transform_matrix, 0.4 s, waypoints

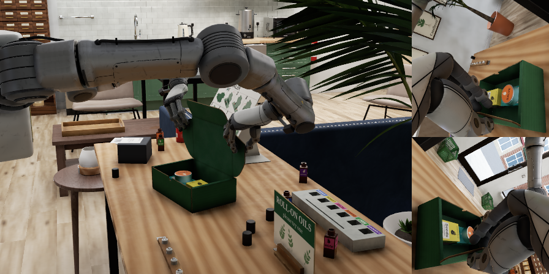R 677 -152 181, 13 48 -87, -81 56 19, 13, tips 15 31 135, 25 59 136, 6 60 135, -11 69 131. L 677 157 183, 13 -48 -87, 80 56 -19, 14, tips 15 -29 134, 25 -57 136, 6 -61 135, -11 -69 131. Base. Camera -139 -1224 571, 53 81 -26, 83 -55 -1
right matrix: -0.578 -0.805 0.131 0.677 -0.674 0.562 0.480 -0.152 -0.460 0.190 -0.868 0.181; gripper: 0.013; thumb: 0.015 0.031 0.135; index: 0.025 0.059 0.136; middle: 0.006 0.060 0.135; ring: -0.011 0.069 0.131
left matrix: -0.581 0.803 0.132 0.677 0.670 0.564 -0.482 0.157 -0.461 -0.192 -0.866 0.183; gripper: 0.014; thumb: 0.015 -0.029 0.134; index: 0.025 -0.057 0.136; middle: 0.006 -0.061 0.135; ring: -0.011 -0.069 0.131
base: 0.000 0.000 0.000

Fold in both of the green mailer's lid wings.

right matrix: -0.665 -0.721 0.194 0.664 -0.589 0.667 0.457 -0.146 -0.459 0.189 -0.868 0.181; gripper: 0.000; thumb: 0.016 0.042 0.132; index: 0.024 0.052 0.134; middle: 0.006 0.057 0.135
left matrix: -0.668 0.718 0.195 0.664 0.586 0.669 -0.457 0.151 -0.459 -0.191 -0.868 0.183; gripper: 0.000; thumb: 0.016 -0.041 0.131; index: 0.023 -0.049 0.133; middle: 0.006 -0.057 0.134; ring: -0.011 -0.068 0.131
